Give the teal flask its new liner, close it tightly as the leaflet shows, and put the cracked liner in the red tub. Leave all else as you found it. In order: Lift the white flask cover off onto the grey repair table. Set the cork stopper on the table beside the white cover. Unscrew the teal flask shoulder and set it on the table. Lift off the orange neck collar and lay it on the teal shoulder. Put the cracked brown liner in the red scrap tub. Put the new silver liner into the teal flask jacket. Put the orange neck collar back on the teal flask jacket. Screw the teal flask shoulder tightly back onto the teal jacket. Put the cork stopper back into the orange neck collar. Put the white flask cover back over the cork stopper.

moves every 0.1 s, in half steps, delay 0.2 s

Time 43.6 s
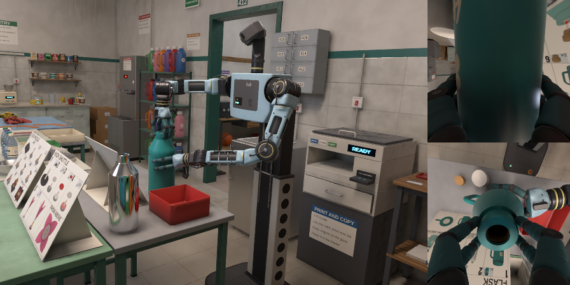C511 R441572648500600500574500432054t518464631i519534631m481533631r481465631e451516724 L444607647416524548451500413112t519569628i519431629m481428627r481572627e563578600

Rt500501500i500499500m500499500 Li500533507m500535508r500466508
R502498500500496500500t500511499i500484497m500486497r500516497
R502498500500470500500t500521496i500470491m500472491r500530492 Lt500477506i500535506m500538508r500464508
R502498500500438500500t500526493i500462485m500462484r500540486 Lt500475506i500537506m500540508r500462508
R502498500500404500500
R502496500500382500500
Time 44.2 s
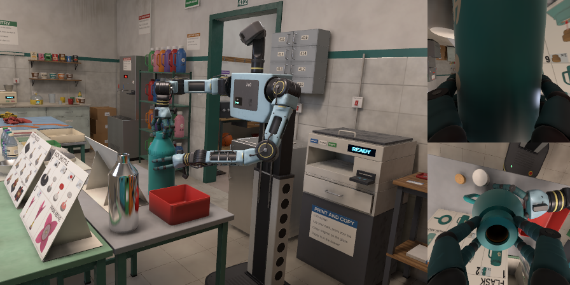C511 R442572648500600500579500438049t519465631i519531631m481529631r481467631e451517724 L444607647416524548451500413112t519569628i519431629m481428627r481572627e563578600

R502496500500370500500r500537486 Lt500477506i500535506m500537508r500464508
R502496500500366502500 Lt500478506i500534507m500536508r500466508
R502498500500364502500 Li500533507m500535508
R502498500500364502500
R502498498500364500500e499490494 Lt500479506i500532507m500534508r500467508
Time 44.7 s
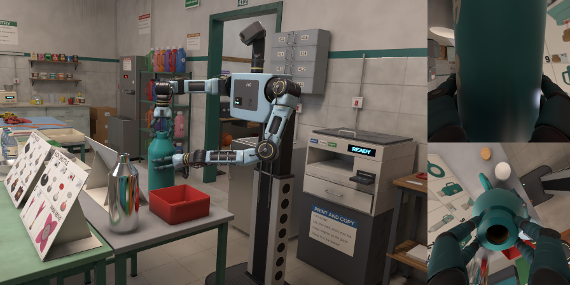C511 R442572648500600500599500517048t519466630i519531631m481528631r481468631e451517724 L444607647416524548451500413112t519569628i519431629m481428627r481572627e563578600

R502498498500364500500 Lt500476506i500536506m500539508r500463508
R500498498500364502500 Lt500475506i500538506m500540508r500462508
R502498498500364502500
R502498498498364502500 Lt500476506i500536506m500538508r500463508
R502498496498364500500 Lt500477506i500534506m500537508r500465508
